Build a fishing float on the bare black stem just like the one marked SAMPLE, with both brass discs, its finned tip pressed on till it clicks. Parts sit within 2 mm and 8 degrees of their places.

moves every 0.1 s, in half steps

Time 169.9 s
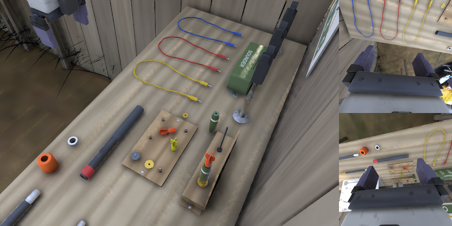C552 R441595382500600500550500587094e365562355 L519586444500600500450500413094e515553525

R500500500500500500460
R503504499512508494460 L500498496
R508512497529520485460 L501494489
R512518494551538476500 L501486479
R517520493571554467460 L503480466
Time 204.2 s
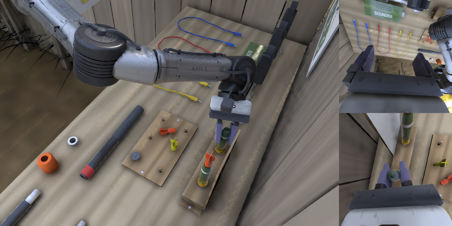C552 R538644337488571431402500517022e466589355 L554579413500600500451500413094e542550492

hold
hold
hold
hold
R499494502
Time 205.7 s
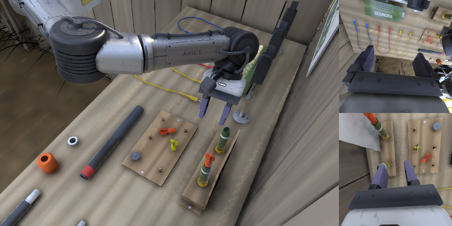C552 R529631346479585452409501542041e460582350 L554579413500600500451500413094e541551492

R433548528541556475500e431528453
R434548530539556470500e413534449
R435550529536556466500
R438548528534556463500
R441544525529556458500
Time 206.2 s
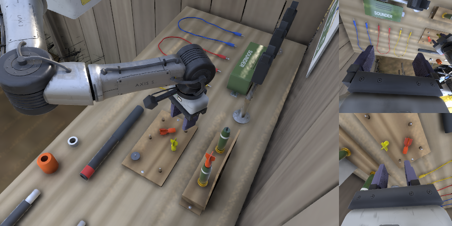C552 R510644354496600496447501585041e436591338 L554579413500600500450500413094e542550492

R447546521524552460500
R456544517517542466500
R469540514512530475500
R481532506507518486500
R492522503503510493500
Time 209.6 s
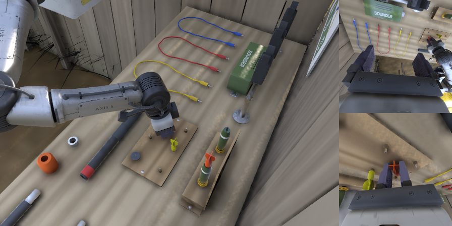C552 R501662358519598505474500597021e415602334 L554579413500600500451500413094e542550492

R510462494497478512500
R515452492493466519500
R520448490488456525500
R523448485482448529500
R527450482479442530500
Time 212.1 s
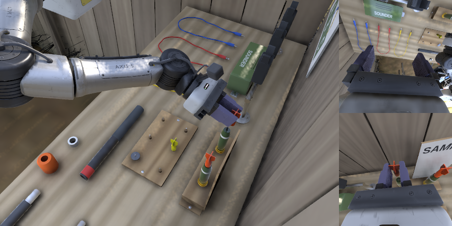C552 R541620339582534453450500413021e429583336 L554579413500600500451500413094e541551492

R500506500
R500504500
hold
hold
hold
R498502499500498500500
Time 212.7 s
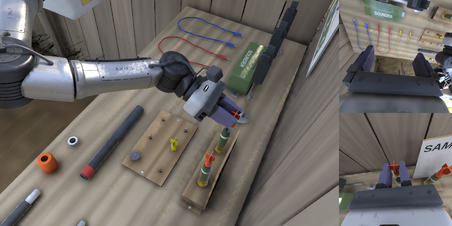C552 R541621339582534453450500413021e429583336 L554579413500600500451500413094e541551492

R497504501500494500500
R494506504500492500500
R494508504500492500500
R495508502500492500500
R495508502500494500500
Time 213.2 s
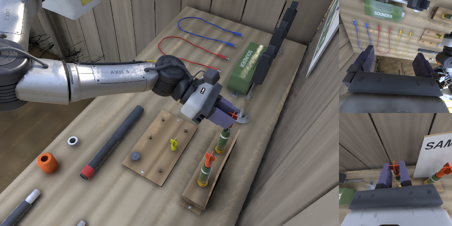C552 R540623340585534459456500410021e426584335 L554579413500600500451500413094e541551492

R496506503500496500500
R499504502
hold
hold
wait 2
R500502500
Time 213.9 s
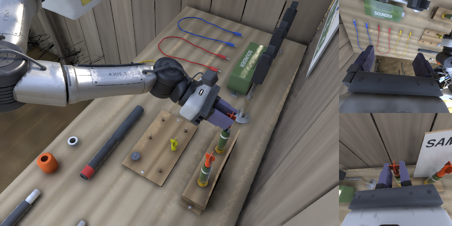C552 R539624340585534460458500409021e425585335 L554579413500600500451500413094e541551492

hold
R500504500
R500506500
R500508500
R500506500
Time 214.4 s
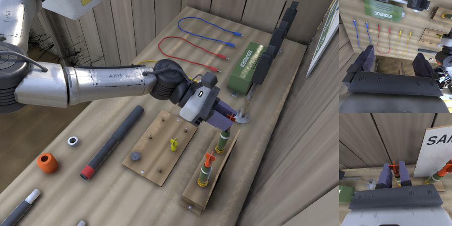C552 R539625340585533460458500409021e425586335 L554579413500600500451500413094e541551492

R500504500
hold
hold
R500504500
R500506500
R499508502
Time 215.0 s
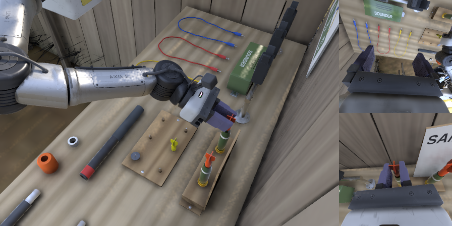C552 R539626340585533460458500409021e425586335 L554579413500600500451500413094e541551492

R497510501
R497514501
R500516500
R500516500
R497516501
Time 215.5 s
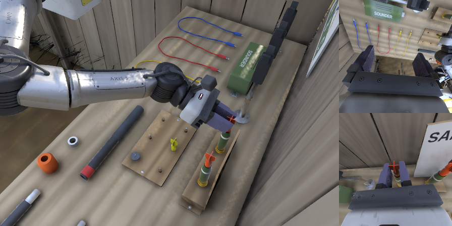C552 R539627340586532460458500409021e425587335 L554578413500600500451500413094e541551492

hold
hold
R499506502
R500500500
R500498500
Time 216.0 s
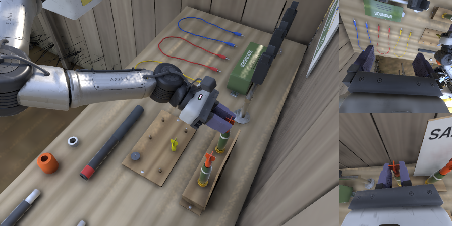C552 R539628340585533460458500409021e425587335 L554579413500600500451500413094e541551492

R500494500
R500492500
R500494500
hold
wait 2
R500502500
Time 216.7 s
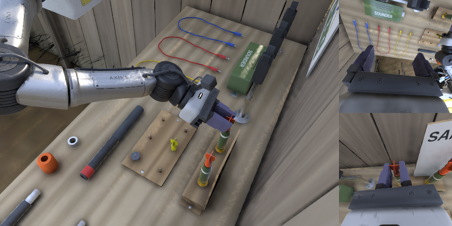C552 R539627340585534460458500409021e425587335 L554579413500600500451500413094e541551492

R500504500
R500504500
R500504500
hold
hold
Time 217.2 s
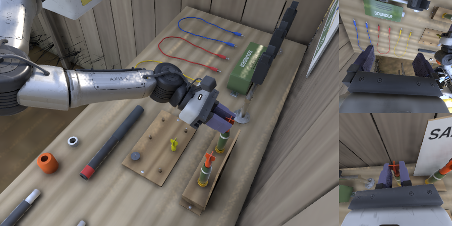C552 R539628340585534460458500409021e425587335 L554579413500600500451500413094e541551492

hold
R500500500501500498521
hold
hold
hold
hold
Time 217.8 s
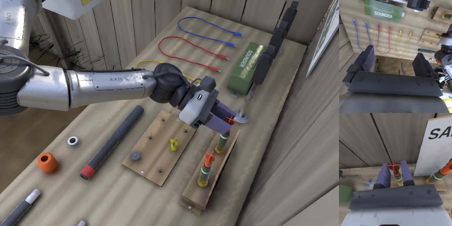C552 R539628340586533460458501409032e425587335 L554579413500600500451500413094e541551492

hold
hold
hold
R497498501
R492492503
R483482507
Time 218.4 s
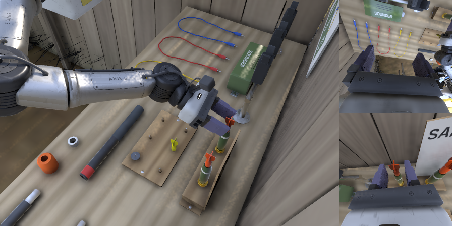C552 R539628340586533460458501409042e425587335 L554579413500600500451500413094e541551492

R473470514e479476497
R462462519
R450454525
R439454530
R429454537
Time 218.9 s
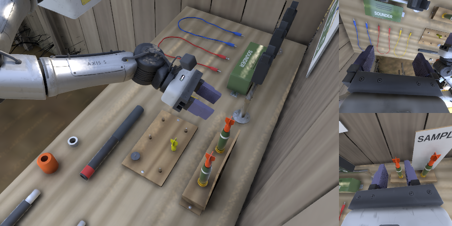C552 R527617346586533460458501409042e414581333 L554579413500600500451500413094e542550492

R428460538
R434466535
R448474528
R466482519
R482492509
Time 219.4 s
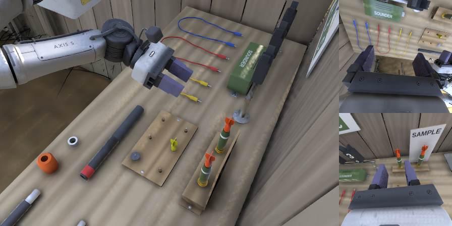C552 R511609355586533460458501409042e401580333 L554579413500600500451500413094e542550492

R494496504
hold
hold
hold
hold
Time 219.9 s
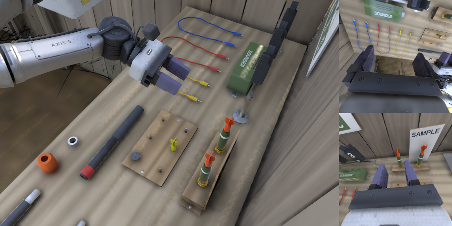C552 R510608355586533460458501409042e401580333 L554579413500600500451500413094e542550492

hold
hold
hold
hold
hold
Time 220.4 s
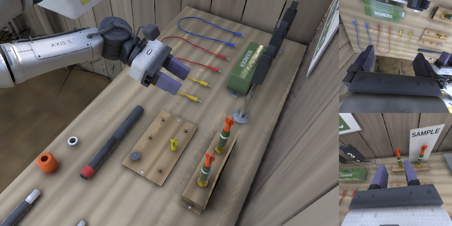C552 R510608355586533460458501409042e401580333 L554579413500600500451500413094e542550492

done
